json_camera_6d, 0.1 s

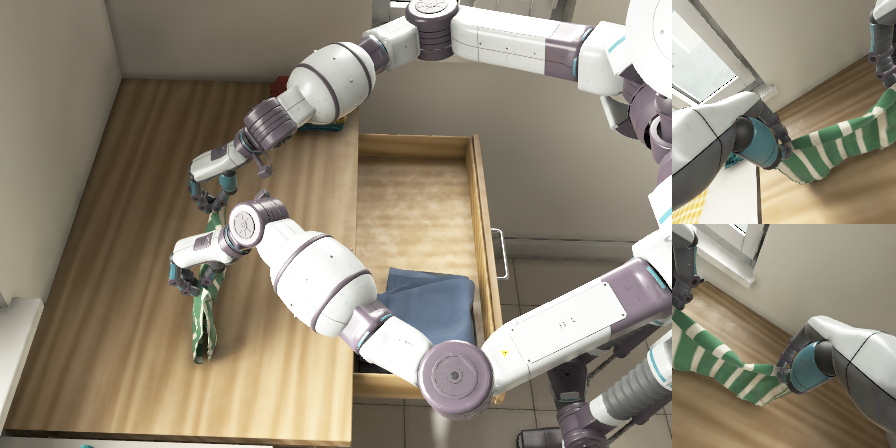R -264 -43 1784, -8 67 74, -100 -8 -4, 0, tips 23 53 151, 30 70 153, 6 65 152. L -270 119 1636, -8 66 74, 100 7 5, 0, tips 23 -53 151, 30 -72 154, 6 -66 152. Base. Camera 1618, 1 -67 -74
{"right": {"position": [-0.264, -0.043, 1.784], "rotation": [-0.033, 0.737, -0.675, -0.996, -0.079, -0.039], "gripper": 0.000, "thumb": [0.023, 0.053, 0.151], "index": [0.030, 0.070, 0.153], "middle": [0.006, 0.065, 0.152]}, "left": {"position": [-0.270, 0.119, 1.636], "rotation": [0.023, -0.744, 0.668, 0.996, 0.073, 0.048], "gripper": 0.000, "thumb": [0.023, -0.053, 0.151], "index": [0.030, -0.072, 0.154], "middle": [0.006, -0.066, 0.152]}, "base": [0.000, 0.000, 0.000]}

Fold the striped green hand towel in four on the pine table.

{"right": {"position": [-0.255, -0.035, 1.794], "rotation": [-0.034, 0.737, -0.675, -0.996, -0.081, -0.038], "gripper": 0.000, "thumb": [0.025, 0.077, 0.140], "index": [0.029, 0.051, 0.145], "middle": [0.006, 0.060, 0.149]}, "left": {"position": [-0.261, 0.128, 1.646], "rotation": [0.022, -0.744, 0.668, 0.996, 0.073, 0.049], "gripper": 0.000, "thumb": [0.026, -0.079, 0.139], "index": [0.029, -0.052, 0.146], "middle": [0.006, -0.062, 0.150]}, "base": [0.000, 0.000, 0.000]}
